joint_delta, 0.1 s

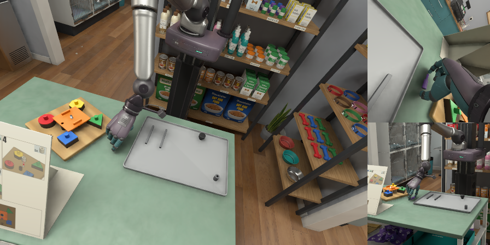R joints 17 68 24 90 50 -28 -80, 644 -24 16, 2 -26 -97, 100 8 0, 38, tips 15 10 124, 15 83 125, 7 43 73, -10 40 64, -22 40 57. Torso joints 830. Base. Camera 997 253 633, -69 -11 -72, -36 91 21

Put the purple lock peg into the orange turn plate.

R500498500502501501500501t500499500i500501499m500500501r500500502l500500500 B500500500
